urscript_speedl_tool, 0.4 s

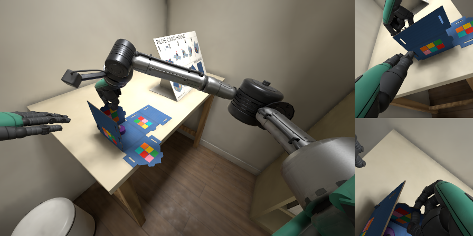R -207 296 360, -1 100 0, -76 -1 65, 0, tips 18 43 103, 19 57 105, 6 45 63, -10 43 56, -22 42 51. L -317 284 168, -2 100 1, -29 0 -96, 30, tips 56 -104 75, 27 -144 97, 4 -153 102, -18 -145 97, -40 -122 86. Base. Camera 1228, 6 66 75, 100 -8 0

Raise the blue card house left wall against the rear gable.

speedl(in_tool([0.000, 0.000, 0.000, 0.00, 0.00, 0.00]), a=5) # right
rq_move(255) # right
set_thumb([0.000, 0.000, 0.000]) # right
set_index([0.000, 0.000, 0.000]) # right
set_middle([0.000, 0.000, 0.000]) # right
set_ring([0.000, 0.000, 0.000]) # right
set_little([0.000, 0.000, 0.000]) # right
speedl(in_tool([0.024, -0.020, -0.112, 0.01, 0.01, -0.62]), a=5) # left
rq_move(176) # left
set_thumb([0.000, 0.000, 0.000]) # left
set_index([0.000, 0.000, 0.000]) # left
set_middle([0.000, 0.000, 0.000]) # left
set_ring([0.000, 0.000, 0.000]) # left
set_little([0.000, 0.000, 0.000]) # left
set_base([0.000, 0.000, 0.000])
